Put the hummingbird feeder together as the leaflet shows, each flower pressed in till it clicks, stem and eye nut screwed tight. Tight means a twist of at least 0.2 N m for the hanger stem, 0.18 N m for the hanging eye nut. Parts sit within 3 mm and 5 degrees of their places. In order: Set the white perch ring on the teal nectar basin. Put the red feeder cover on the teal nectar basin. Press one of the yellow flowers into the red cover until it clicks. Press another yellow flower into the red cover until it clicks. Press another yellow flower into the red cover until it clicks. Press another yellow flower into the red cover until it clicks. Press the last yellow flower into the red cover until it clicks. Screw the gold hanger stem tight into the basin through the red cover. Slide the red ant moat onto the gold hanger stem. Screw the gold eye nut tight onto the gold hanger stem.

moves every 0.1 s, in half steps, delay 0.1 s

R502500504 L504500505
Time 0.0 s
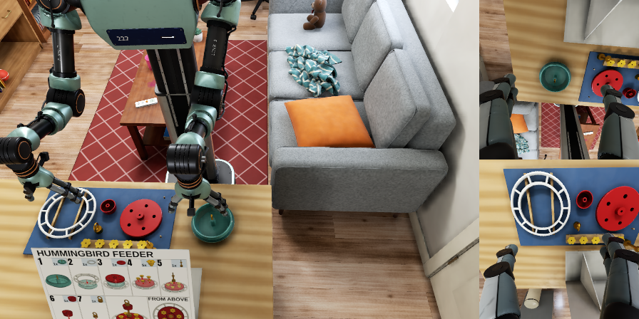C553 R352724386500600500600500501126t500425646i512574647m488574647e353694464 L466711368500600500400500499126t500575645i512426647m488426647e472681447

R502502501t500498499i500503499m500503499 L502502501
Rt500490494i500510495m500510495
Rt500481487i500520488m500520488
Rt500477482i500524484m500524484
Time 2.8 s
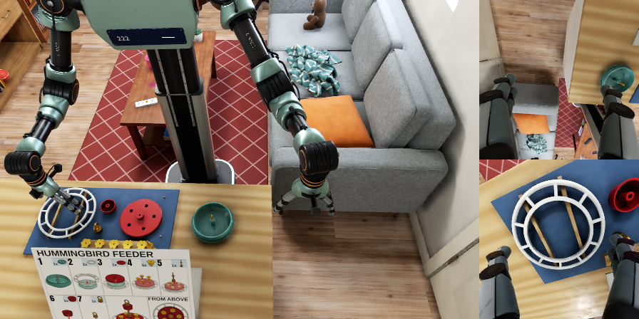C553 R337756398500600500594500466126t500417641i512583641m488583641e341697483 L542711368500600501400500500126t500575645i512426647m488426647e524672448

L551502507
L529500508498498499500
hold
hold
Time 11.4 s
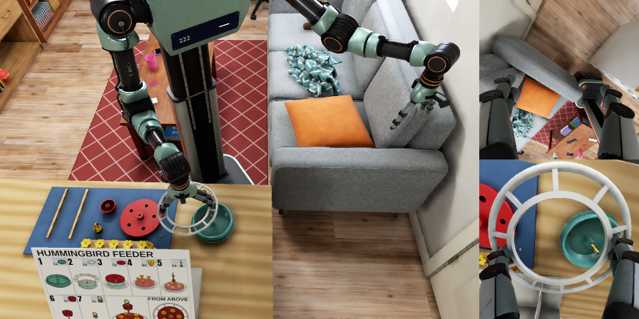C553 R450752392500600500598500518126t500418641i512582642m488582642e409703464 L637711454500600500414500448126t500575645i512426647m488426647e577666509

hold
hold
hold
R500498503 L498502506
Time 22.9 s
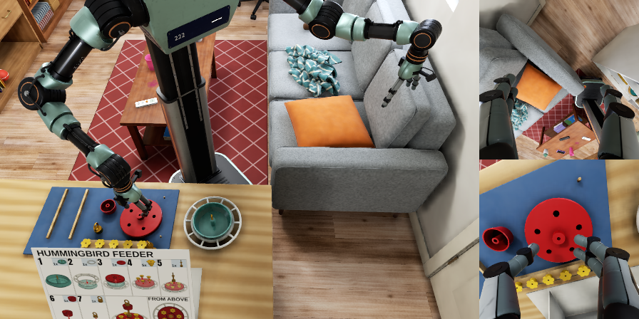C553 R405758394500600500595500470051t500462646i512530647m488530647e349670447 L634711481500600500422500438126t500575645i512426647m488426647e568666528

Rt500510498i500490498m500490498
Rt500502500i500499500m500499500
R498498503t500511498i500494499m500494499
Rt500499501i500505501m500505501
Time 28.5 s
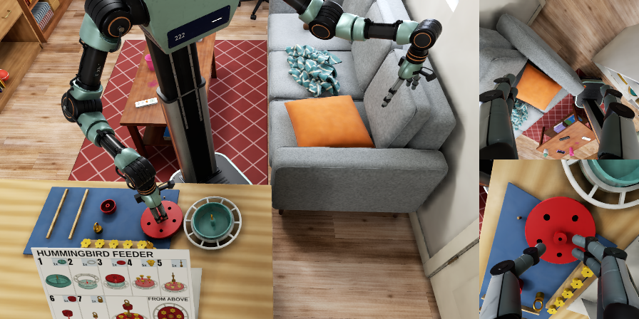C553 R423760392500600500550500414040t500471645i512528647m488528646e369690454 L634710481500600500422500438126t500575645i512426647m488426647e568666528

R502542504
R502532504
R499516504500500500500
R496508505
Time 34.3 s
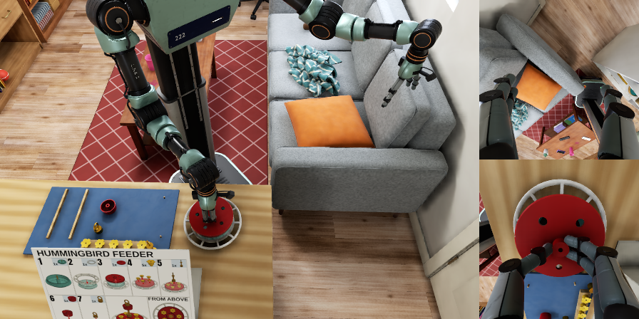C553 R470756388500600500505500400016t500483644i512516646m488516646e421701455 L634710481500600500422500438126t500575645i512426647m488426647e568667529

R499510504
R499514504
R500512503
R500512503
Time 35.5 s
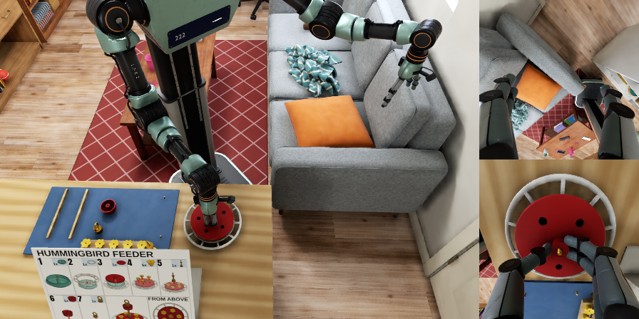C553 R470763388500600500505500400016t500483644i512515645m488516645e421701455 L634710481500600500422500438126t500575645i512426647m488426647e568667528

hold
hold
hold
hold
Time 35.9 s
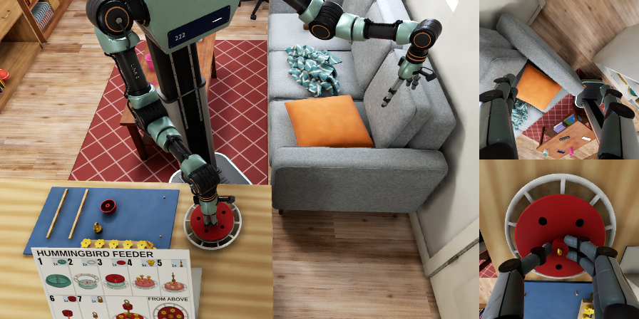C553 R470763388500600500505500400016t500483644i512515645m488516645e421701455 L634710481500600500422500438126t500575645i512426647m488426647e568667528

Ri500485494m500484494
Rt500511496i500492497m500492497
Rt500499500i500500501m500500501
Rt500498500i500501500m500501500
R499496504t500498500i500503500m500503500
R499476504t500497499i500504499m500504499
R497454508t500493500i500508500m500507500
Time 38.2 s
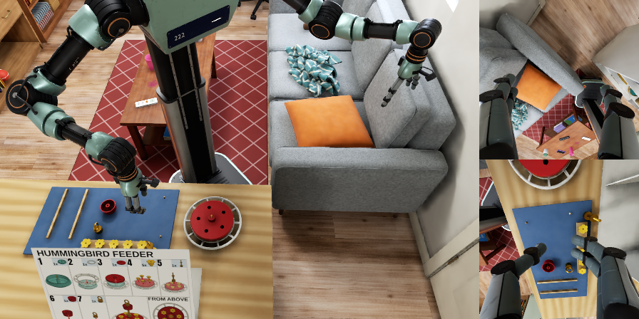C553 R417731383500600500491500400038t500472645i512527646m488527647e352663432 L634710481500600500422500438126t500575645i512426647m488426647e568666528

R477580436497506500500
R486592458497504500500
R492596474499504502500
R497580490
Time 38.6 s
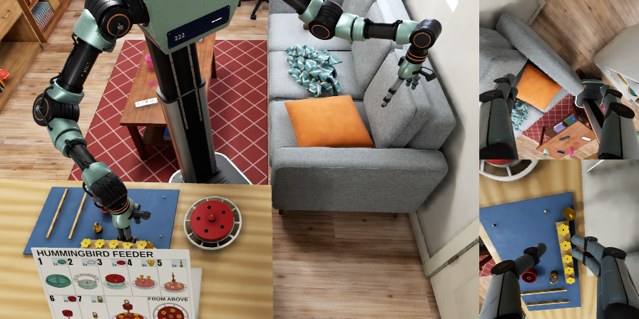C553 R412747368501600501486501401038t500472645i512527646m488527647e363677434 L634710481500600500422500438126t500575645i512426647m488426647e568666529

R502558501
R501532506497500500500
R500510507
R498502506
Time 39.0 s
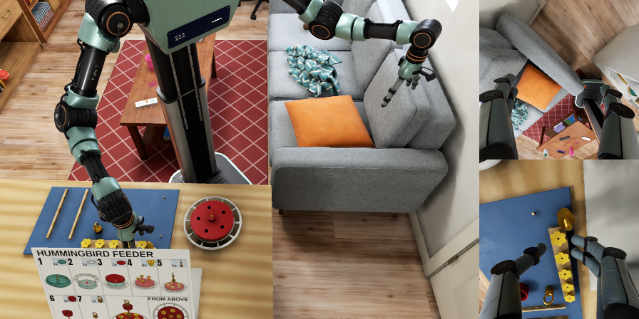C553 R411760365500600501485501401038t500472645i512527646m488527647e372684436 L634710481500600500422500438126t500575645i512426647m488426647e568667529

hold
hold
R499508504
R498518506
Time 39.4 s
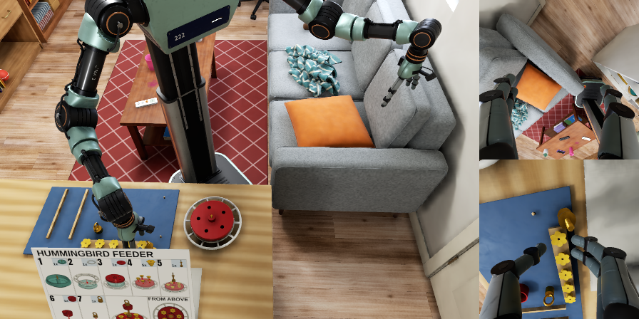C553 R411761366500600500485500401038t500472645i512527646m488527647e372685437 L634710481500600500422500438126t500575645i512426647m488426647e568667529

R500526507
R500528507
R499524504
R499520504
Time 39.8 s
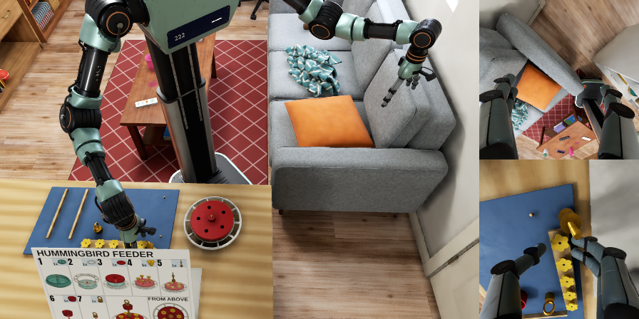C553 R411766366500600500485500401038t500472645i512527646m488527647e374687438 L634710481500600500422500438126t500575645i512426647m488426647e568666529

hold
hold
R498500503
hold
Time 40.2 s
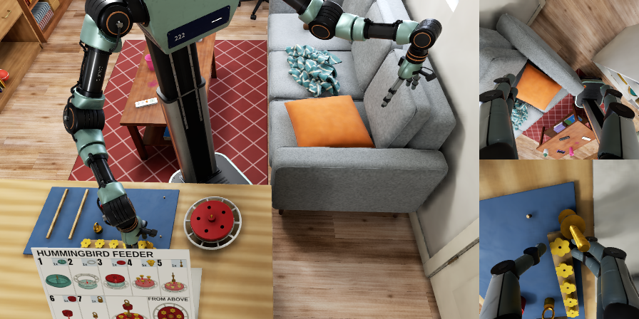C553 R412769366500600500485500401038t500472645i512527646m488527647e376688438 L634710481500600500422500438126t500575645i512426647m488426647e568667529

Rt500503500i500497500m500497500
Rt500511500i500489500m500489500
R499498504499498502500t500503500i500497500m500497500
Rt500501500i500498500m500498500
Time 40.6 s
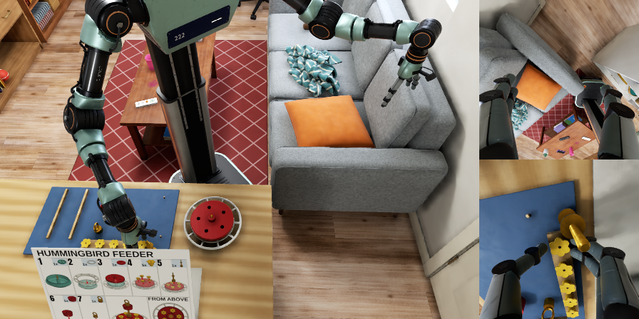C553 R411769366500600500485500401031t500475645i512524647m488524647e376688438 L634710481500600500422500438126t500575645i512426647m488426647e568667529

R498500503t500502499i500498499m500498499
R498502503t500510497i500492498m500492498
R499502504t500516495i500488496m500487496
R499502504498502499500t500517494i500487496m500487496
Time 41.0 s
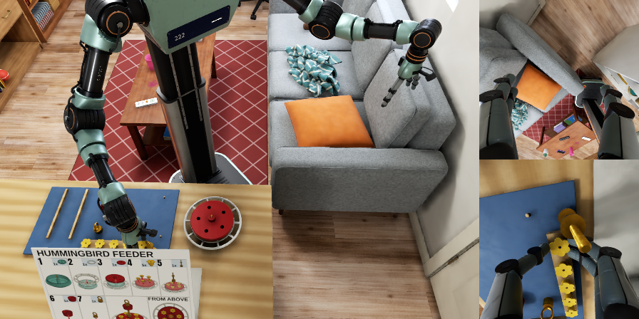C553 R411769366500600500486500401025t500478645i512520646m488520646e376688438 L634710481500600500422500438126t500575645i512426647m488426647e568667529

R499502504
Rt500514495i500488497m500489497
Rt500510496i500489497m500491497
R498500503t500511496
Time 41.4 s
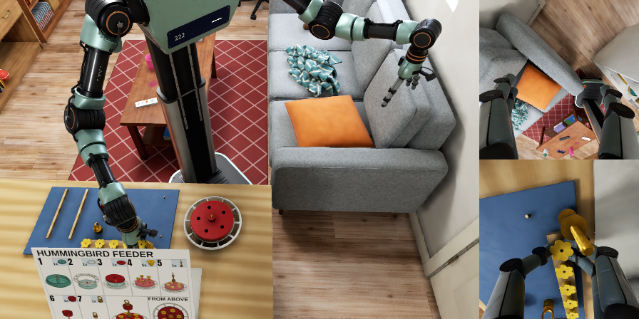C553 R411770366500600500485500401011t500486643i512515645m488513645e376688438 L634710481500600500422500438126t500575645i512426647m488426647e568667529

hold
hold
Rt500511496m500493498
Rt500510496i500491497
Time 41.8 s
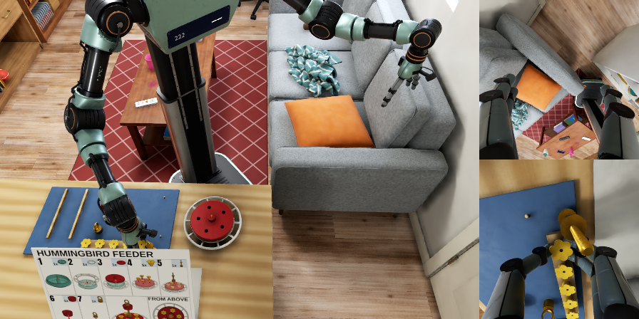C553 R411770366500600499485499401010t500486643i512515645m488513645e376688438 L634710481500600500422500438126t500575645i512426647m488426647e568666529

Rt500509496m500494498
R498498503t500508497i500492498m500495498
Rt500507498i500493498
Rm500496499
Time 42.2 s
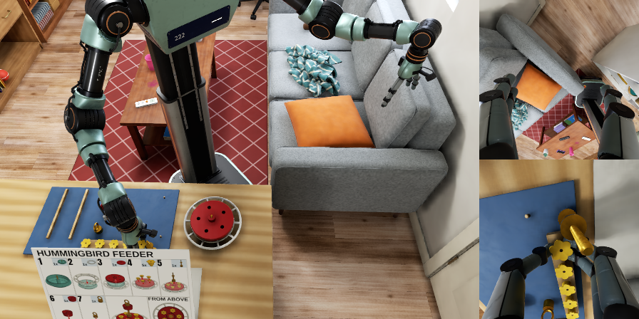C553 R411770366500600499485500401011t500486643i512515646m488513645e376688438 L634710481500600500422500438126t500575645i512426647m488426647e568667529

Rt500506498i500494498
Rt500505498i500495498m500498499
R498488503t500503499i500497499m500499500
R498466503t500502499
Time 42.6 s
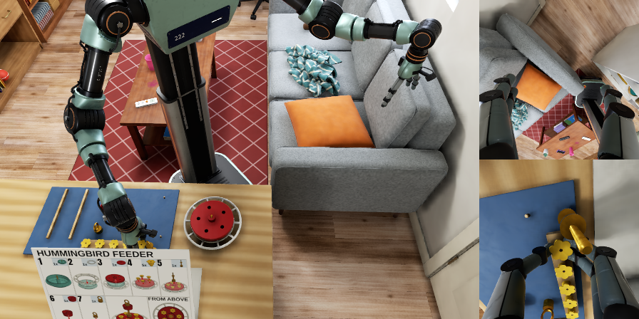C553 R411770366500600500485500401011t500485644i512515646m488513645e376688438 L634710481500600500422500438126t500575645i512426647m488426647e568667529

R500440507i500497499m500499500
R506416516
R511406530
R517406544t500504499i500496499m500497499
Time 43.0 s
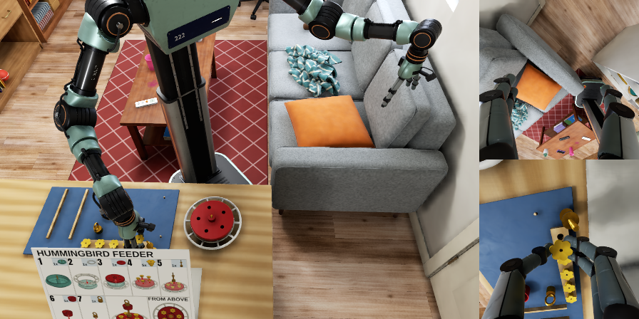C553 R412758367500600499485499401013t500485644i512515646m488514646e369683437 L634710481500600500422500438126t500575645i512426647m488426647e568667529

R528416560502500501500
R539432572
R551450579
R560468580t500503499m500498500
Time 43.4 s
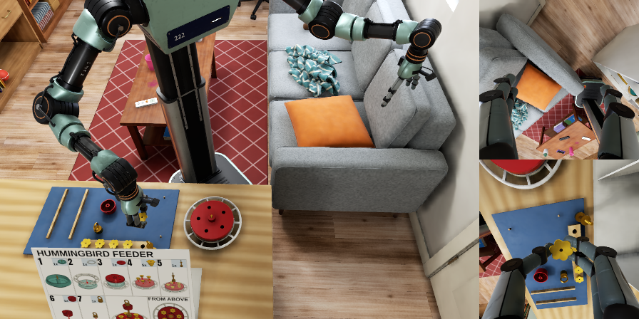C553 R418740379500600499486499401012t500485644i512515646m488514646e360676437 L634710481500600500422500438126t500575645i512426647m488426647e568666529

R574486578t500502500i500497499m500499500
R584504565500498500500t500501500
R594518548t500501500i500498500m500500499
R600530525t500501500i500499500m500501500
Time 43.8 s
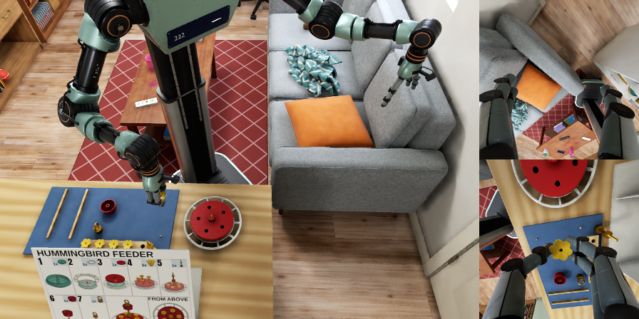C553 R433736394500600499486499401013t500484645i512515646m488514646e373691448 L634710481500600500422500438126t500575645i512426647m488426647e568666528

R603538505t500499500 L499504504
R599544485
R594546469500498500500i500499500
R588546457
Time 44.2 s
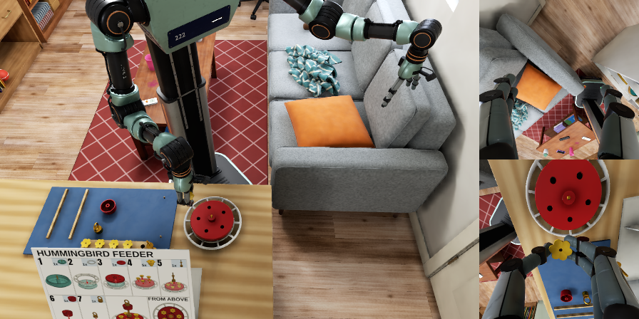C553 R455743396500600500486500401015t500483645i512516646m488515646e405702459 L634710481500600500422500438126t500575645i512426647m488426647e568667528

R578546453t500502500m500499500
R575548451t500503499i500498499
R560546457
R539540474
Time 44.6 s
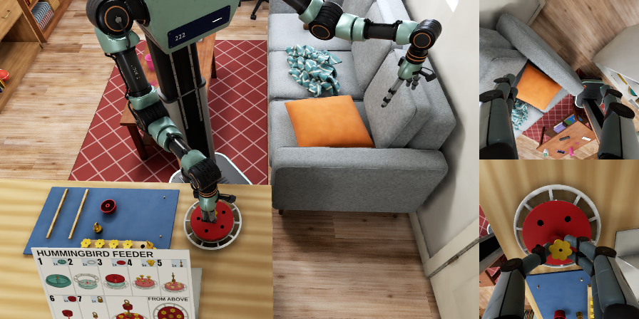C553 R473754385499600501487501401014t500484645i512516647m488515646e424699451 L634710481500600500422500438126t500575645i512426647m488426647e568667528

R518530488498500499500t500501500i500499500
R504514498
hold
Rt500501500m500500501
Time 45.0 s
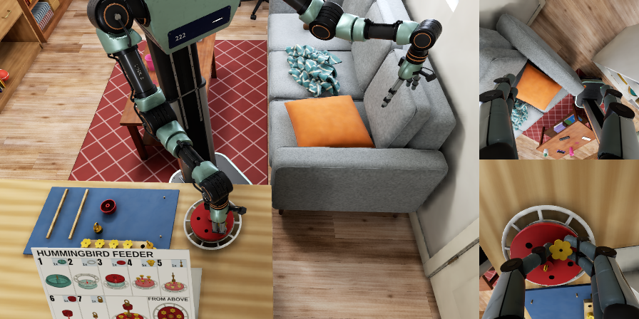C553 R479760380499600501487501401014t500484645i512516647m488515646e430697447 L634710481500600500422500438126t500575645i512426647m488426647e568667529

Rt500501500
R502502504t500499500i500499500
R501508506m500499499
R501512508
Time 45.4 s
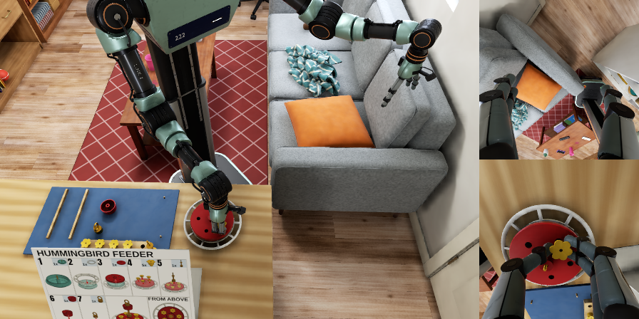C553 R478760380500600500487500401015t500484645i512516647m488515647e429697447 L634710481500600500422500438126t500575645i512426647m488426647e568667529

R500512507m500500499
R500508507t500501500
hold
hold
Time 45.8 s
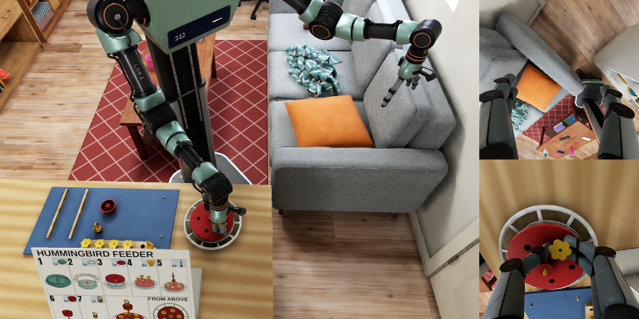C553 R479762381500600500487500401015t500483645i512515647m488515646e429697447 L634710481500600500422500438126t500575645i512426647m488426647e568667529

R499502504
R498502503
hold
hold
hold
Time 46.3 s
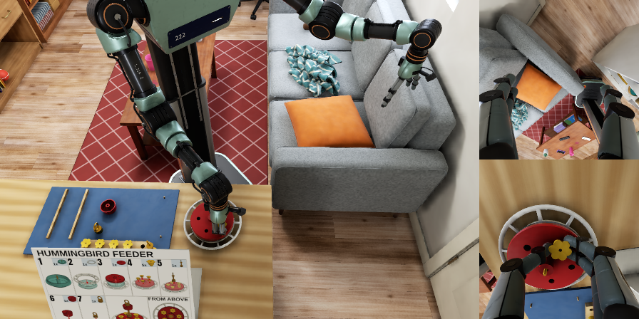C553 R478763381500600500487500401015t500483645i512515647m488515646e429697447 L634710481500600500422500438126t500575645i512426647m488426647e568667529

R499502504500498500500
hold
Rt500498500i500502500m500502500
Rt500497500i500503500m500503500
Rt500495500i500505500m500505500
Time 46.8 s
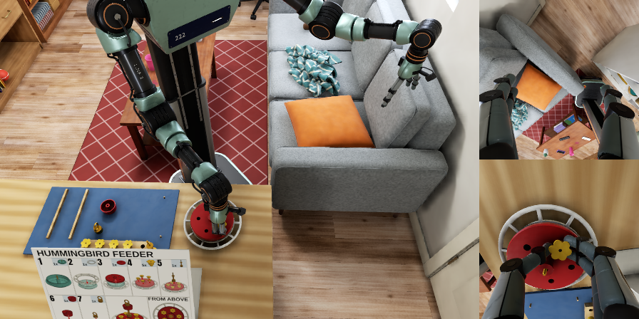C553 R478763381500600500488500401016t500482645i512515646m488516646e429697447 L634710481500600500422500438126t500575645i512426647m488426647e568667529

R499500504t500491500i500510500m500508500
R499492504t500487500i500515500m500510500
R499484504t500488500i500514500m500509500
R501478506t500496500i500506500m500505500
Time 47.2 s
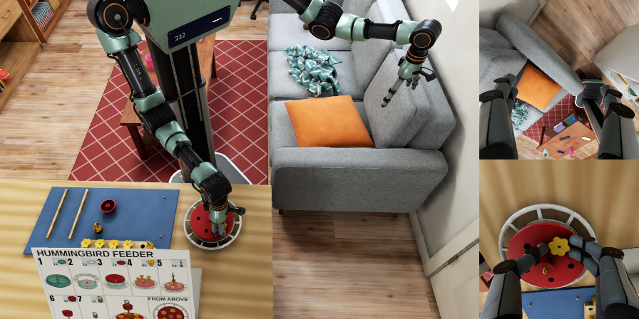C553 R478762381500600500488500401036t500472645i512527646m488524646e429697447 L634710481500600500422500438126t500575645i512426647m488426647e568667529

R501478506i500499500
R501486506t500502500
Rt500502500
hold
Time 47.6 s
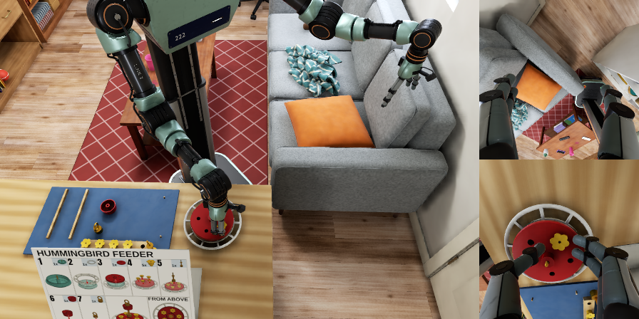C553 R478758381500600500488500401041t500470645i512528646m488528646e429697447 L634710481500600500422500438126t500575645i512426647m488426647e568667529

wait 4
R502500504
hold
hold
hold
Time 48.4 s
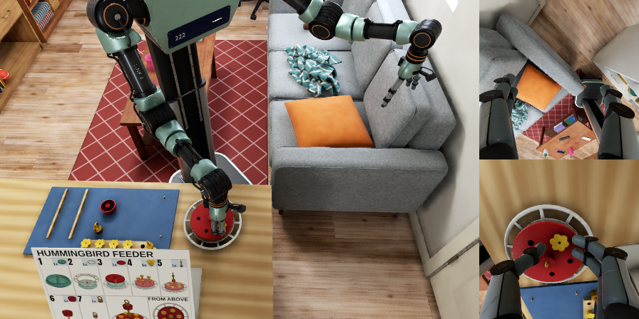C553 R479758381500600500488500401040t500471645i512528646m488528646e429697447 L634710481500600500422500438126t500575645i512426647m488426647e568667529

R502498518
R504498532
R506500536
R504504532
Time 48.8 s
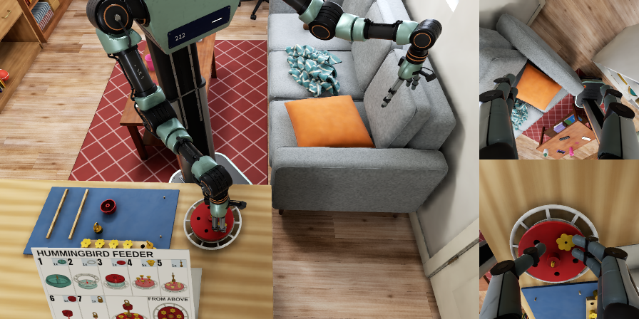C553 R479758384500600500488500401040t500471645i512528646m488528646e429698450 L634710481500600500422500438126t500575645i512426647m488426647e568667529

R504508522
R501514513
R498516506
R499518504
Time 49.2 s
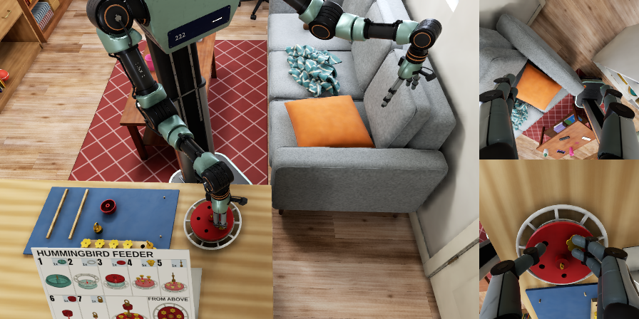C553 R480759387500600500488500401039t500471645i512527646m488527646e429699453 L634710481500600500422500438126t500575645i512426647m488426647e568667529

R498522506i500501501
R500526507m500503502
Ri500503502
R499524509504500501500i500504503m500505503
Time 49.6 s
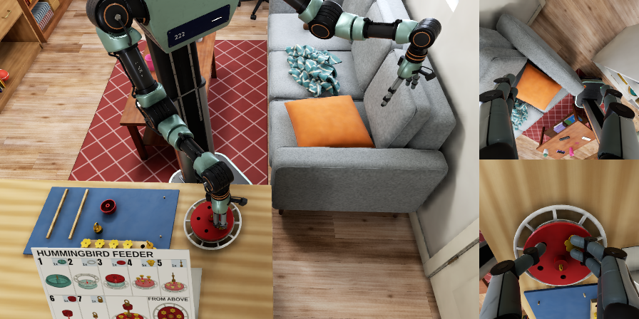C553 R480760387500600498488498401037t500471645i512525645m488525645e430699453 L633710481500600500422500438126t500575645i512426647m488426647e568666528

Ri500505503
Ri500506503m500506503
R497520510i500504502m500504502
R495500511t500501500
R485480511504500501500i500504502m500504502
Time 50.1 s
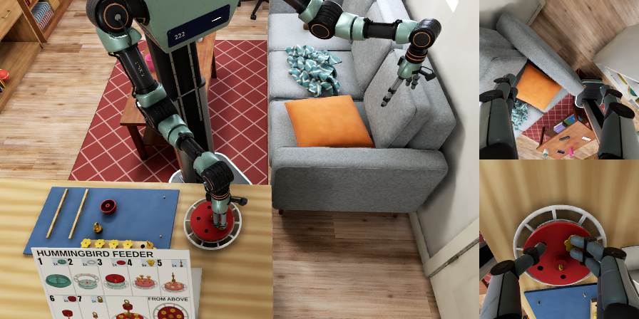C553 R480760387500600498487498401037t500471645i512525645m488525645e430699453 L633710481500600500422500438126t500575645i512426647m488426647e568666528

R451472514503504500500m500503502
R415474522501506498500i500499500m500499500
R392484526502506501500
R392490520502506501500
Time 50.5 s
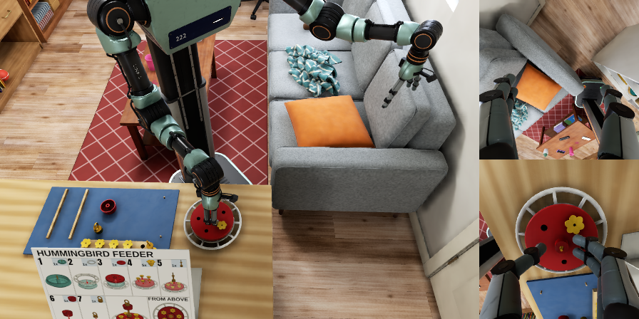C553 R470755389500600499485499401040t500472645i512529647m488529648e420701456 L634711480500600500422500438126t500575645i512426647m488426647e568667528

R393498509500506500500
R394502500500506500500
R397504490500508500500
R392504482500508500500
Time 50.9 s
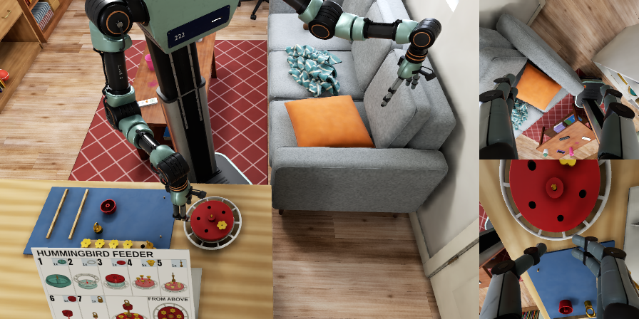C553 R446754391500600499480499402039t500472645i512528647m488527647e395701456 L633710481500600500422500438126t500575645i512426647m488426647e568667528

R397504472500506500500
R396506462500506500500
R401508453500508500500
R405510447500508500500
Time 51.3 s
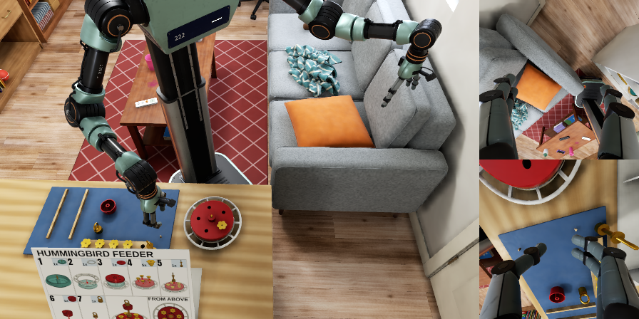C553 R424755384500600500475500403039t500472645i512528647m488527647e370689447 L634710481500600500422500438126t500575645i512426647m488426647e568666528

R409512442499506502500
R421514445499506502500
R440516457
R458518472
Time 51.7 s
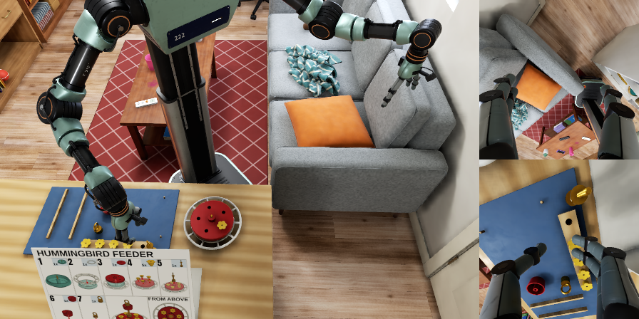C553 R405758372500600500470500405039t500472645i512528647m488527647e361678439 L634710481500600500422500438126t500575645i512426647m488426647e568666528

R478510489
hold
R499498504
R499500504
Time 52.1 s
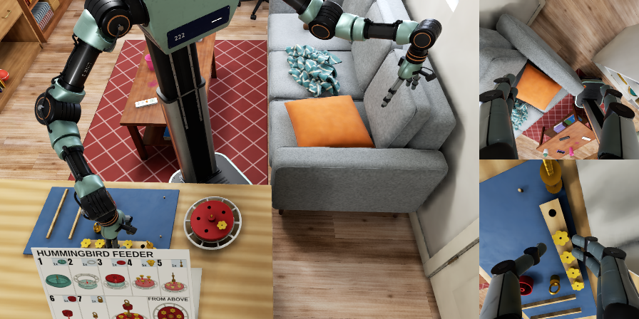C553 R399760367500600500470500405039t500472645i512528647m488527647e361677437 L634710481500600500422500438126t500575645i512426647m488426647e568666528

hold
R499508502
R500518500
R499528502
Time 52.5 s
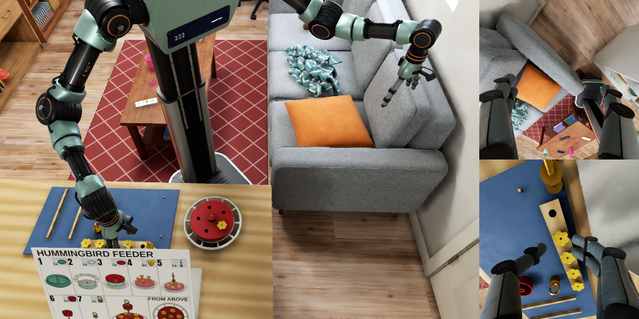C553 R399761367500600500470500405039t500472645i512528647m488527647e362678437 L634710481500600500422500438126t500575645i512426647m488426647e568666528

R499530502
R498526503
R499518504
hold
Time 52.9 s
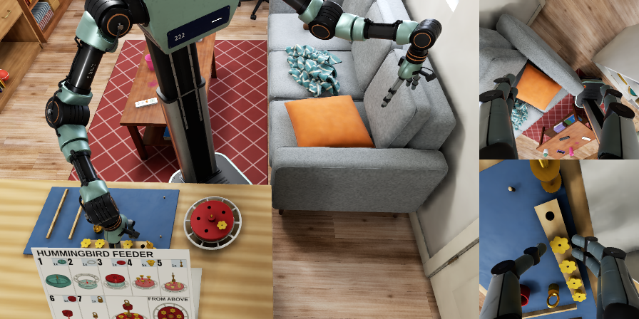C553 R400767367500600500470500405039t500472645i512528647m488527647e366682438 L634710481500600500422500438126t500575645i512426647m488426647e568666528

R498502503
hold
hold
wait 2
R498496503498502499500
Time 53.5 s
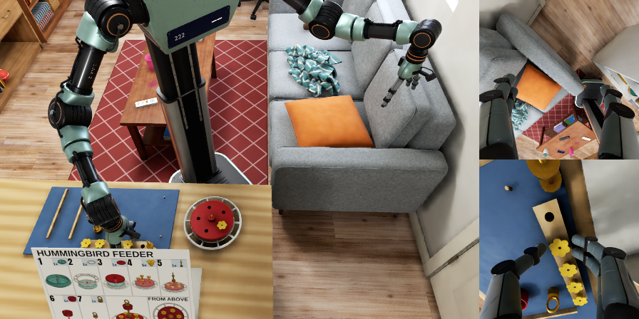C553 R400769367500600500470500405039t500472645i512528647m488527647e367683438 L634710481500600500422500438126t500575645i512426647m488426647e568666528

hold
hold
hold
R496498505499498502500t500508500i500491499m500491499
Rt500502499i500498499m500498499
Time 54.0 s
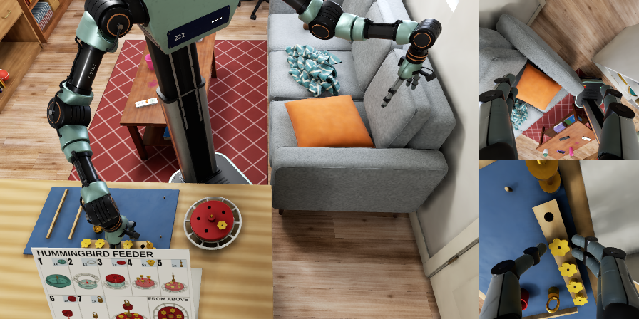C553 R400769366501600500469500405039t500472645i512528647m488527647e367682438 L634710481500600500422500438126t500575645i512426647m488426647e568666528

R498500503t500507498i500493498m500494498
R498502503t500504500i500495500m500496500
Rt500503501i500496501m500497501
R498502503t500497501i500502501m500497501
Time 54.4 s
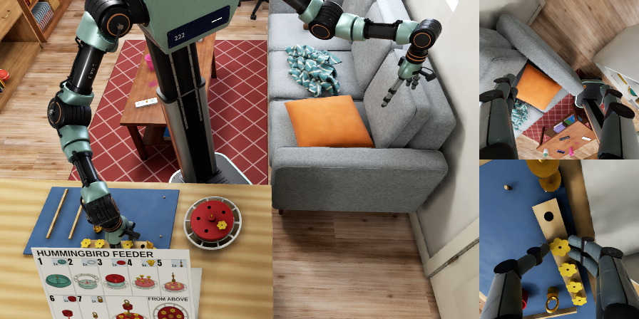C553 R399769366500600500470500405026t500478644i512521646m488521646e367682438 L634710481500600500422500438126t500575645i512426647m488426647e568666528

Rt500504499i500497499m500498499
R499502504500502500500t500511496i500492497m500493497
Rt500518493i500486495m500488495
R498500503t500515494m500488496
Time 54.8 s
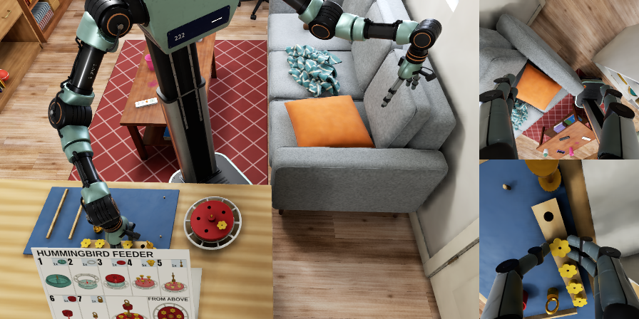C553 R399770366500600500470500405022t500480645i512519646m488519646e368683438 L634710481500600500422500438126t500575645i512426647m488426647e568666528

Rt500511496i500491497
Ri500492498m500492498
hold
Ri500491497m500491497
